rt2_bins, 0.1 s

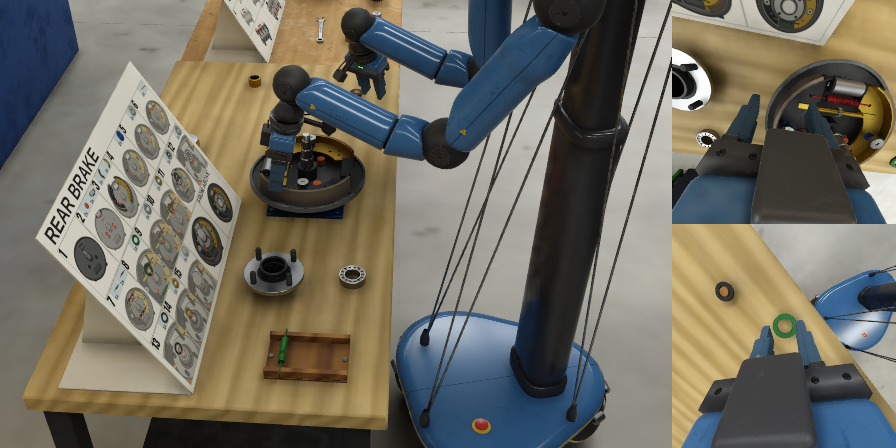R 257 -407 952, -24 -24 -94, -71 71 0, 34. L 543 -42 987, 16 -5 -99, -27 -96 0, 66. Base. Camera 677 1421 2038, -13 -77 -63, -98 18 -1

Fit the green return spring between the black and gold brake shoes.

0 128 128 128 128 128 128 162 131 151 126 129 130 129 77 128 128 128
